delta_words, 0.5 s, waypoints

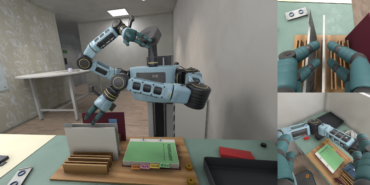R 7 -85 704, 51 49 -71, -78 -9 -62, 112, tips 19 -66 131, 19 66 131, -19 66 131, -19 -66 131. L -227 244 545, -68 73 7, 11 0 99, 12, tips 18 14 131, 19 -14 131, -19 -14 131, -19 14 131. Base. Camera 438, -2 24 97, 100 6 0

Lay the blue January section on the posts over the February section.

R right 0 L left 19 down 46 away 2 tipaway 0 open 1t500500500i500500500m500500500r500500500 B500500500
